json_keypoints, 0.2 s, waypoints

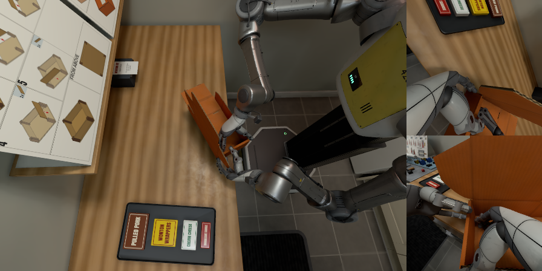R 478 76 47, -37 42 -83, 93 18 -32, 104, tips 8 -16 130, 25 117 133, 7 110 135, -12 111 131. L 534 127 81, 31 -92 -23, -45 -36 82, 70, tips 13 -15 134, 27 -94 135, 13 -109 135, -11 -87 131. Base. Camera 654 308 814, -4 -34 -94, -100 5 3
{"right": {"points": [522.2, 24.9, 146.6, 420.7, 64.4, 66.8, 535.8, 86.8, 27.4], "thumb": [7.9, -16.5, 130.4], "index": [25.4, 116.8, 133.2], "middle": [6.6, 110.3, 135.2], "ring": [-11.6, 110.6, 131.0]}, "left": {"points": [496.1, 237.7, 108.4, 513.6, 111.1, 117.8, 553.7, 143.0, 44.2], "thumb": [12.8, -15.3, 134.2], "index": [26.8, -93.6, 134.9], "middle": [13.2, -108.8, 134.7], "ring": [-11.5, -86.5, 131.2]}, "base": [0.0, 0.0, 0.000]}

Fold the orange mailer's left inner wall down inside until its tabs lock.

{"right": {"points": [529.0, 26.8, 140.3, 431.3, 66.9, 59.2, 538.9, 87.2, 22.0], "thumb": [13.3, 18.7, 137.3], "index": [26.3, 120.1, 130.4], "middle": [6.1, 110.3, 135.2], "ring": [-11.7, 110.6, 131.0]}, "left": {"points": [497.3, 242.8, 104.1, 516.7, 118.7, 109.8, 548.6, 143.3, 46.9], "thumb": [11.8, -12.9, 133.6], "index": [24.7, -86.8, 135.3], "middle": [6.1, -90.9, 135.0], "ring": [-11.5, -86.7, 131.2]}, "base": [0.1, 0.1, 0.001]}
